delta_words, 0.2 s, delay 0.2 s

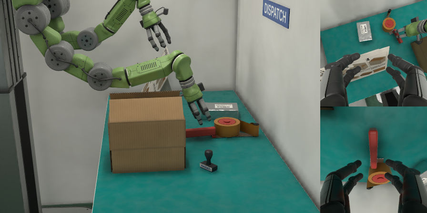R 153 669 1811, 36 93 6, -18 0 98, 55, tips 18 -36 147, 18 35 147, -18 35 147, -18 -35 147. L 1 420 2067, 42 90 -12, -28 0 -96, 64, tips 18 40 147, 18 -40 147, -18 -40 147, -18 40 147. Base. Camera 765, -1 32 95, 100 2 0

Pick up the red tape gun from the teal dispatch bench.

R right 14 down 53 away 2 cw 1 close 4t500503500i500497500m500497500r500503500 L right 0 open 1t500499500i500499500m500500500r500500500 B500500500
